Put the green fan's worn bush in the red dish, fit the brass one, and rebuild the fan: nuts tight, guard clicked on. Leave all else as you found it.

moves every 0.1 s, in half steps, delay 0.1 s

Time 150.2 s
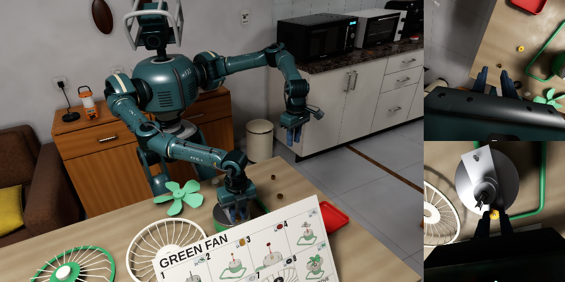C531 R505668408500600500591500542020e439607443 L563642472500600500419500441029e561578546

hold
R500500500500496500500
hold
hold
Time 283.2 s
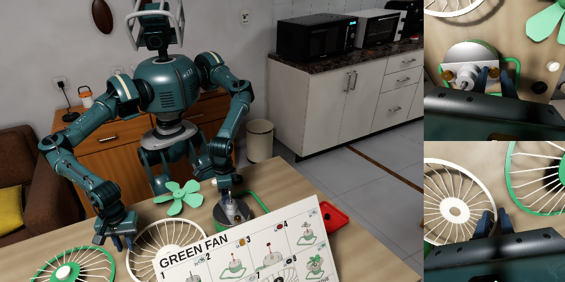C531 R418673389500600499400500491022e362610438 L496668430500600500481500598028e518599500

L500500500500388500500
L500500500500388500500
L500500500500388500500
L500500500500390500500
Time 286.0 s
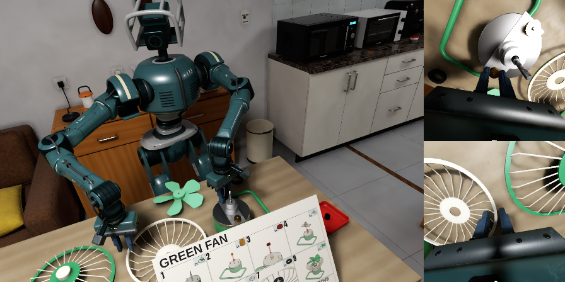C531 R418673389500600499400500491022e362609438 L496668430500600500423500436021e518596500

L500500500500608500500
L500500500500608500500
L500500500500608500500
L500500500500608500500
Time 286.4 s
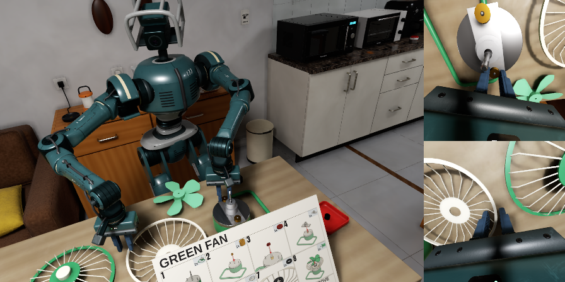C531 R418673389500600499400500491022e362609438 L496668430500600500402500521021e518598500

L500500500498608499500
L500500500498608499500
L500500500500608500500
L500500500501608498500
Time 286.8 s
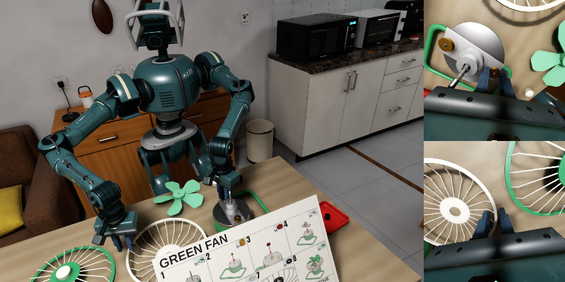C531 R418673389500600499400500491022e362609438 L496668430500600500439500580021e519599500

L500500500500608500500
L500500500500608500500
L500500500500608500500
L500500500500608500500e498496499
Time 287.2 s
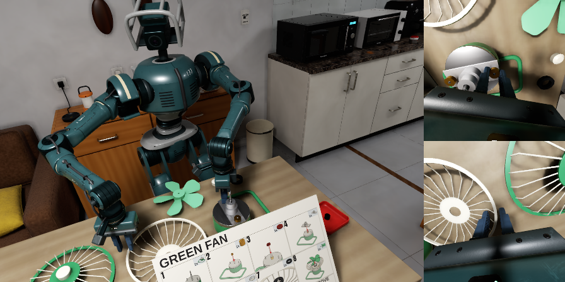C531 R418673389500600499400500491022e362609438 L496668430500600500516500599021e519600500

L500500500500608500500
L500500500500600500500
L500500500500564500500
hold
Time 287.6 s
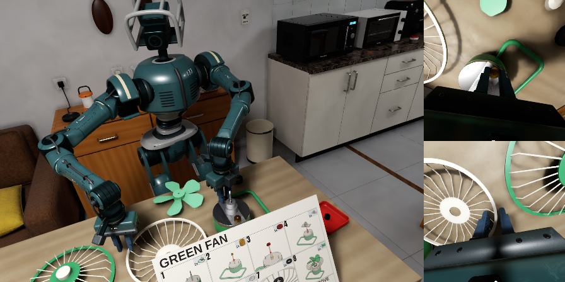C531 R418673389500600499400500491022e362609438 L496668430500600500578500563021e519600500

L500500500500506500500
hold
hold
L500500500500546500500
L500500500500584500500
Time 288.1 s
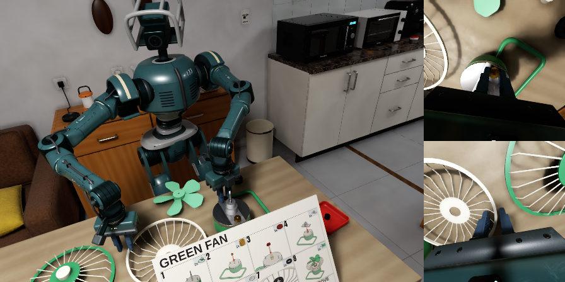C531 R418673389500600499400500491022e362609438 L496668430500600500581500559020e519600500

L500500500500564500500
hold
hold
hold
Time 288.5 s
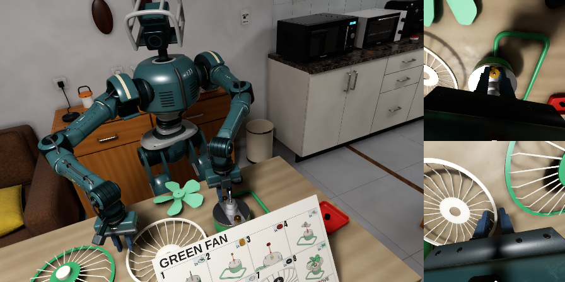C531 R418673389500600499400500491022e362609438 L496668430500600500597500524021e519600500

R498518499 L499500502500504500510
R497536498 L499500502500504500508
R498540499 L500500500
R500534500
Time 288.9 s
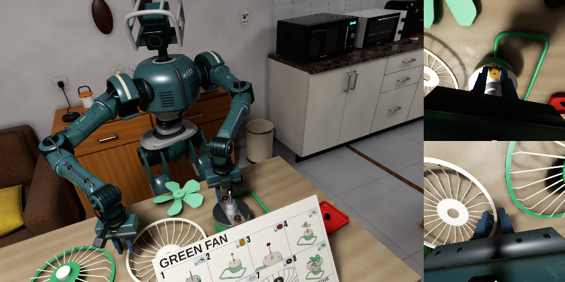C531 R418678388500600500400500491022e362611438 L495668430500600500597500523029e519600500

R500520500
hold
hold
R500498500500500500478
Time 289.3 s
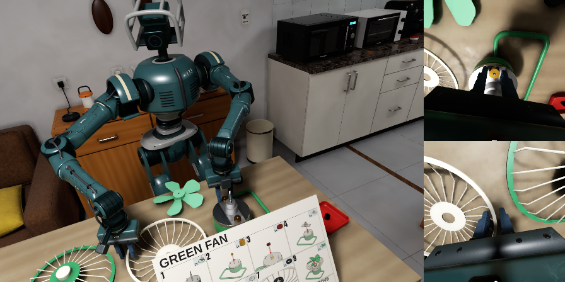C531 R418682388500600500400500491022e363612438 L496668430500600500597500522029e519600500

hold
hold
hold
hold
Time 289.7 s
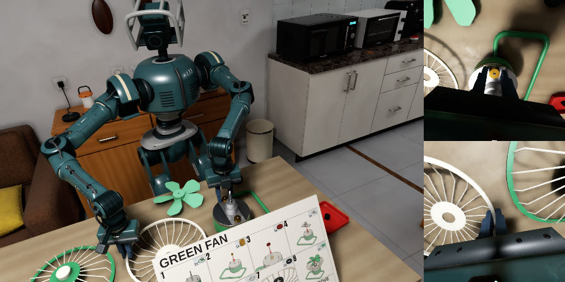C531 R418681388500600500400500491005e363612438 L496668430500600500597500522029e519600500

hold
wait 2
R500482500 L500478500500484500500
R502462501 L500458500500468500500
R506432502501500498500e494474498 L500448500500462500500
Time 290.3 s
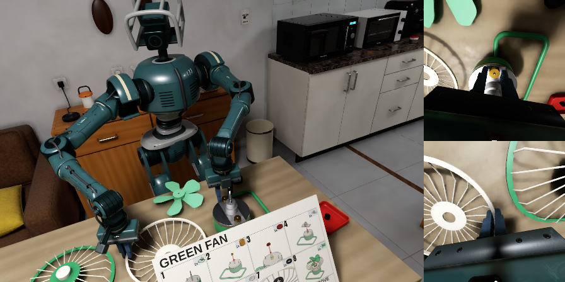C531 R418680388500600500400500491005e363612438 L496667430500600500596500527029e519599500

R511410506e495468496 L506452505500462500500
R520402510 L536456523500462500500
R530406516 L569462541500462500500
R541412522 L586468552500462500500
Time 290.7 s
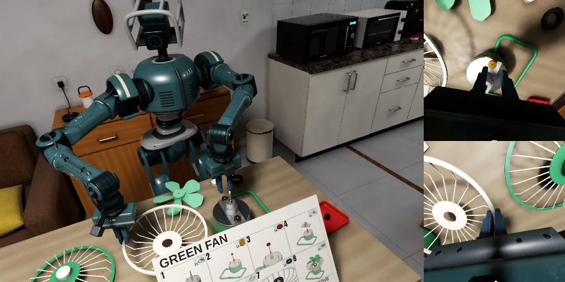C531 R420663389500600500400500491005e362606438 L498656432500600500585500553029e524593502

R550418527 L588476556500462500500
R558426530 L588480556500462500500
R565434533 L590482557502462501500
R572442538501498498500 L591482556502464501500
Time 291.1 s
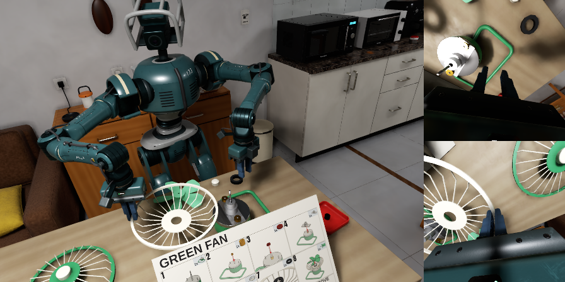C531 R432643396500600500400500491005e370602434 L520650445500600499563501577029e545587518

R576450542e552482482 L591484556501464498500e550478562
R581460543e558482482 L588484556501462498500e546482564
R582470544e561478484 L588484556500462500500e544490567
R587480545e563476488 L591484556500462500500e538490565
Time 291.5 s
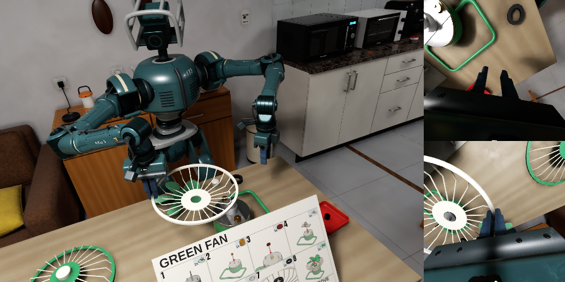C531 R446634404499600500400499490005e379599431 L537646456500600500542500591029e554584529

R587492545e564484489 L591486556502462501500
R581516543 L590486557502464501500
R568538536 L583486552500466500500
R540552521 L551492532501478498500
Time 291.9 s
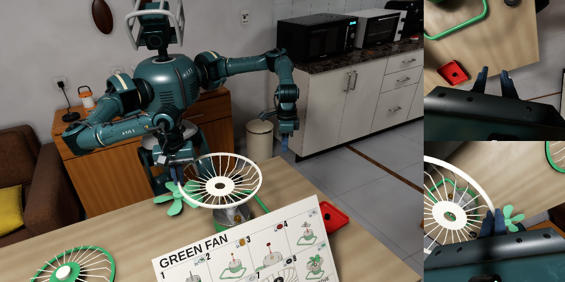C531 R464633414499600500400499490005e393596428 L556643468499600500515501599029e561582543

R512556507 L517498511
R498560499
R497556498
R500534500
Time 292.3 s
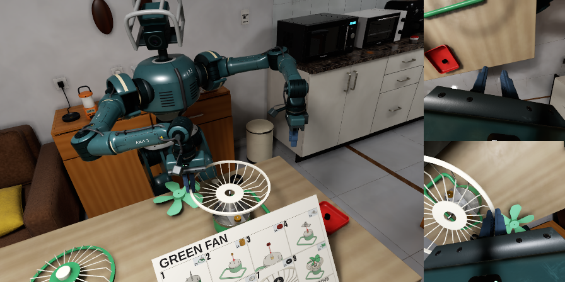C531 R469645416500600500400500490005e396602428 L563642473500600500506500600029e563582547

hold
hold
hold
hold
R500508500498500496500
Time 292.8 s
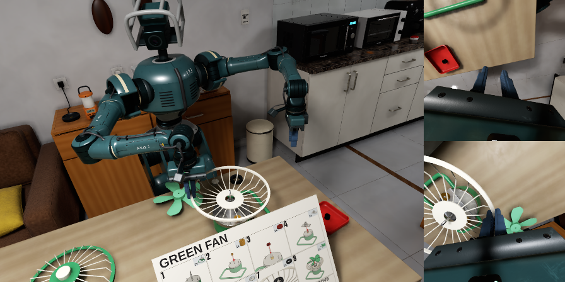C531 R470649416500600500400500490005e396604429 L563642473500600500506500600029e563582547

R502520501499500494500
R502532501
R500534500500500497500
R500528500
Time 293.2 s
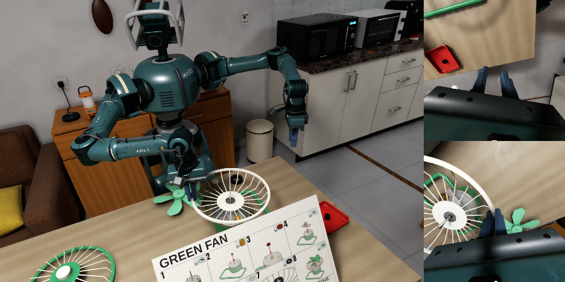C531 R470654416502600500400502490005e394607429 L563642473500600500506500600029e563582547

R500518500
hold
hold
hold
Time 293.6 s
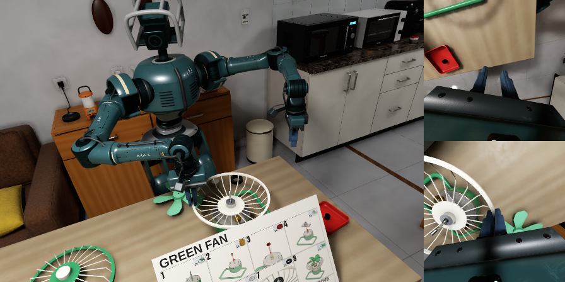C531 R470658416503600499401503490005e394608429 L563642473500600500506500600029e563582547

R500500500500500500515
hold
hold
hold
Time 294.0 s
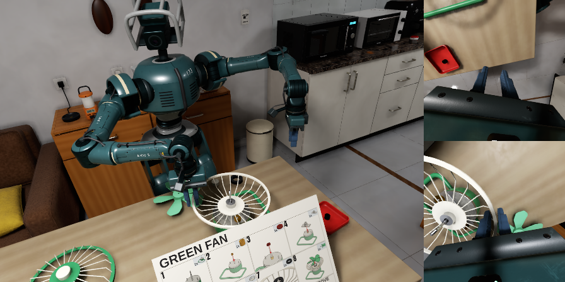C531 R470658416503600499401503490019e394608429 L563642473500600500506500600029e563582547

R500488500
R500468500e502480497
R512454520500492500505
R532456553500476500500
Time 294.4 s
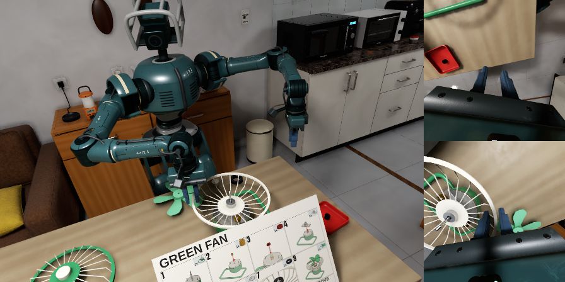C531 R470653417503600499401503490020e394606429 L563642473500600500506500600029e563582547

R548468578500464503510
R556480587500462503500
R557490590500462500505
R555496592500462500500e565498508
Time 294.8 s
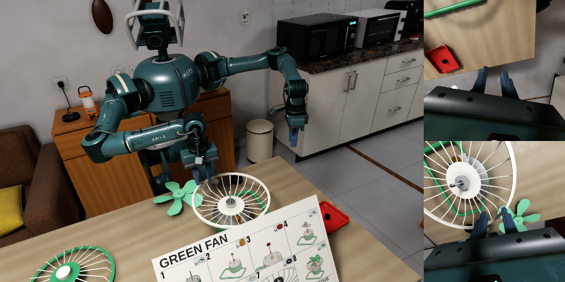C531 R480647434502600500406502465035e403604429 L563642473500600500506500600029e563582547

R555502592500462500506e570498511
R557510590502462501500e572500515
R555520589502464501505
R553526587500464500500
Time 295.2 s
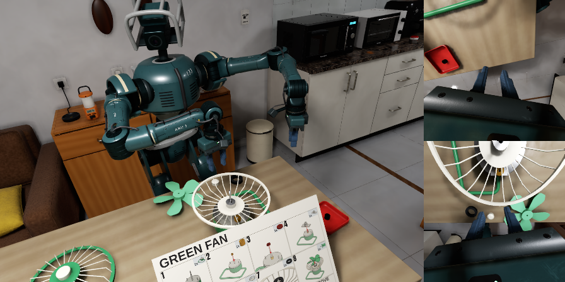C531 R492648453501600500420501440046e418604431 L563642473500600500506500600029e563582547

R550538585500462500506
R548550578500462500500
R543566569500462500505
R537578557500462500500
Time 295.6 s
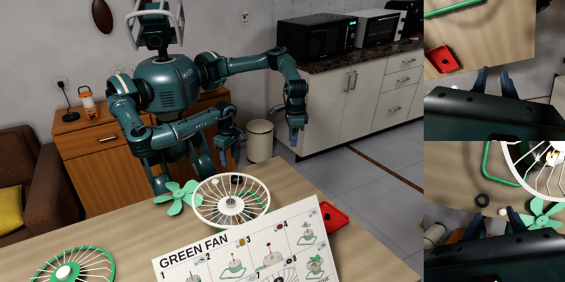C531 R503658471500600500440500420057e433608438 L563642473500600500506500600029e563582547

R526590541500462500505
R516598525498462499500e517540524
R507580513498472499500e509526515
R503538505500488500500e502512507 L500500500
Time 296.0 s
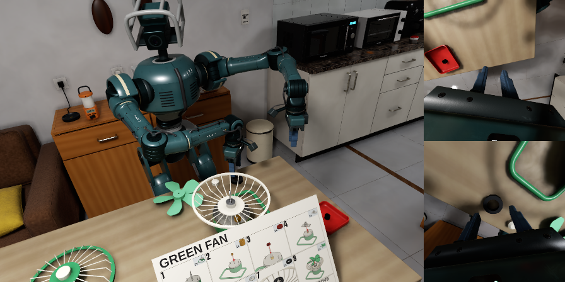C531 R508679479500600500467500406062e441618445 L563642473500600500506500600029e563582547

hold
R500498500500500500500
hold
R500510500500494500500
R500528500500482500500
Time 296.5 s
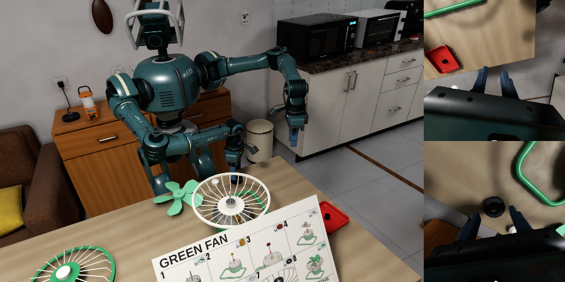C531 R508680480500600500468500405062e441618445 L563642473500600500506500600029e563582547

R500536500500472500500
R500532500500470500500
R498524499500476500500
hold
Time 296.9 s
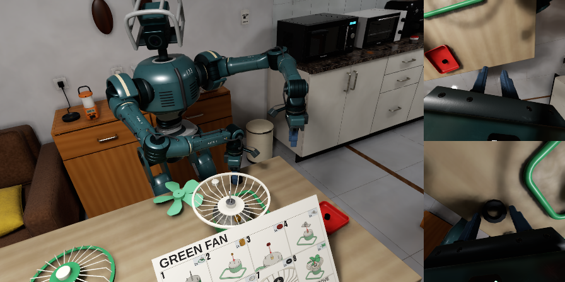C531 R508686480500600500485500401062e441621446 L563642473500600500506500600029e563582547

R500502500
hold
R500500500500500500460
R500500500500500500460
R500500500500500500460
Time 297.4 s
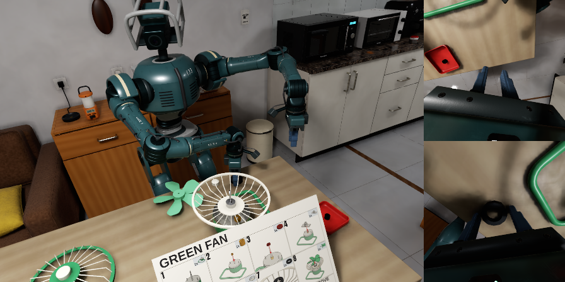C531 R508688480500600500490500400062e441621447 L563642473500600500506500600029e563582547

R500500500500500500460
R500500500500500500490
R500500500500500500490
R500500500500500500490
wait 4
R500490500
R500482500500492500500
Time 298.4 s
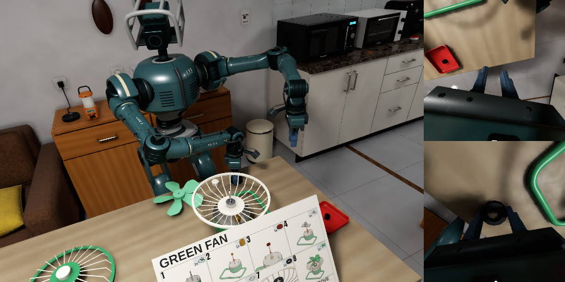C531 R508688480500600500490500400051e441621447 L563642473500600500506500600029e563582547

R500484500500454500500
R500494500500412500500
R502500501500394500500e505480497
R502500501500390500500
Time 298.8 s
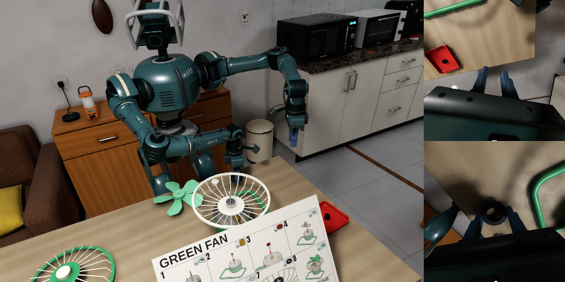C531 R508685480500600500524500403051e441619446 L563642473500600500506500600029e563582547

R500500500500388500500
R498500499500388500500
R500500500500388500500e502484497
R501494498500394500500
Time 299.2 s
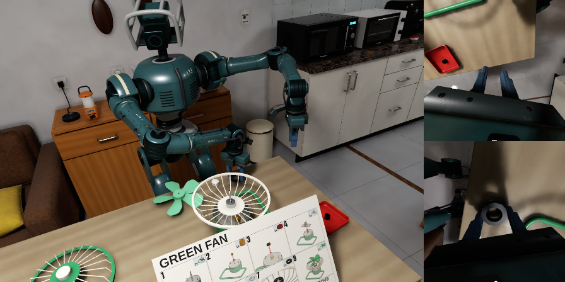C531 R508685480500600500588500452051e443616445 L563642473500600500506500600029e563582547

R500458500500422500500
R500420497500452500500
R499404489500466500500e492442484
R497406478500470500500e490442484
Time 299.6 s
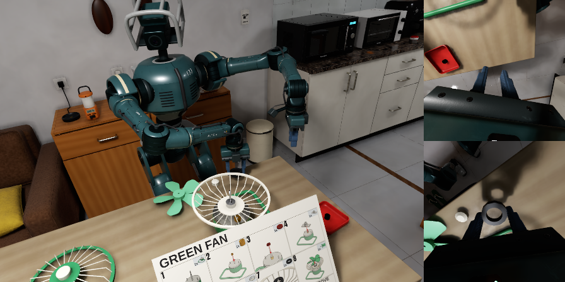C531 R508676479500600500600500510051e443609444 L563642473500600500506500600029e563582547

R493414457500470500500
R491426440500468500500
R491438427500468500500
R490448419500470500500
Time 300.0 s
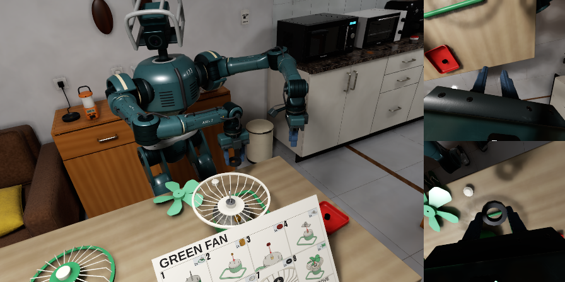C531 R507656469500600500593500536051e436597438 L563642473500600500506500600029e563582547

R488456412500470500500
R487462409500468500500
R487470406500468500500
R487476406500468500500
